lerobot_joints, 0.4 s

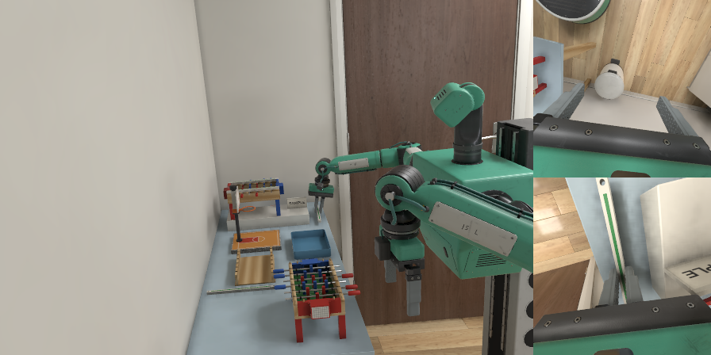R joints 109 108 -115 88 -93 73 -103, 353 -777 788, 18 -1 -98, 98 -11 18, 11. L joints 157 80 -129 120 113 -109 40, 396 434 1072, 0 0 -100, 0 100 0, 110. Torso joints 523. Base. Camera 665 1196 1550, -4 -96 -28, -99 7 -9
{"right_j1.pos": 109.2, "right_j2.pos": 108.0, "right_j3.pos": -115.0, "right_j4.pos": 87.6, "right_j5.pos": -92.8, "right_j6.pos": 72.7, "right_j7.pos": -103.0, "right_grip.pos": 10, "left_j1.pos": 157.1, "left_j2.pos": 80.4, "left_j3.pos": -129.0, "left_j4.pos": 119.7, "left_j5.pos": 112.5, "left_j6.pos": -108.9, "left_j7.pos": 39.5, "left_grip.pos": 100, "t1.pos": 523.3, "forward.pos": 0.0, "left.pos": 0.0, "turn_left.pos": 0.0}

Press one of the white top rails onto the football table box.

{"right_j1.pos": 109.7, "right_j2.pos": 108.2, "right_j3.pos": -106.2, "right_j4.pos": 100.7, "right_j5.pos": -95.3, "right_j6.pos": 83.9, "right_j7.pos": -90.6, "right_grip.pos": 0, "left_j1.pos": 157.1, "left_j2.pos": 80.3, "left_j3.pos": -129.0, "left_j4.pos": 119.7, "left_j5.pos": 112.6, "left_j6.pos": -108.9, "left_j7.pos": 39.5, "left_grip.pos": 100, "t1.pos": 522.9, "forward.pos": 0.0, "left.pos": 0.0, "turn_left.pos": 0.0}
